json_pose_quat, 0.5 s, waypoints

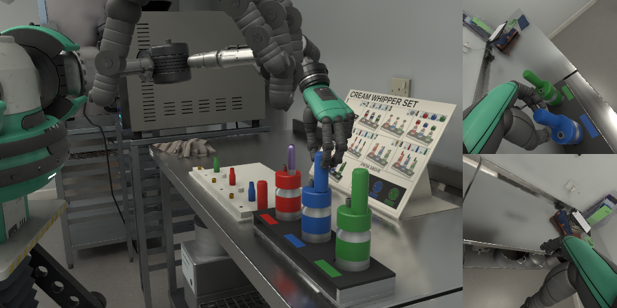R 339 -402 398, -1 0 -100, 98 -19 -1, 96, tips 15 -12 123, 21 106 124, 4 106 125, -13 107 122, -28 104 102. L 560 108 206, -1 1 -100, -31 95 2, 32, tips 15 -23 124, 24 -70 126, 6 -70 125, -10 -41 61, -21 -40 56. Base. Camera 351 -692 426, 5 97 -25, 100 -6 -3
{"right": {"position": [0.339, -0.402, 0.398], "rotation": [0.001, -0.771, -0.636, 0.004], "gripper": 0.096, "thumb": [0.015, -0.012, 0.123], "index": [0.021, 0.106, 0.124], "middle": [0.004, 0.106, 0.125], "ring": [-0.013, 0.107, 0.122], "little": [-0.028, 0.104, 0.102]}, "left": {"position": [0.560, 0.108, 0.206], "rotation": [0.006, 0.155, -0.988, -0.007], "gripper": 0.032, "thumb": [0.015, -0.023, 0.124], "index": [0.024, -0.070, 0.126], "middle": [0.006, -0.070, 0.125], "ring": [-0.010, -0.041, 0.061], "little": [-0.021, -0.040, 0.056]}, "base": [0.000, 0.000, 0.000]}

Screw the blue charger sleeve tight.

{"right": {"position": [0.339, -0.403, 0.398]}, "left": {"position": [0.558, 0.106, 0.207], "rotation": [0.006, 0.596, -0.803, -0.002], "gripper": 0.033, "index": [0.024, -0.071, 0.126], "middle": [0.006, -0.071, 0.125], "ring": [-0.010, -0.041, 0.066], "little": [-0.022, -0.040, 0.059]}}
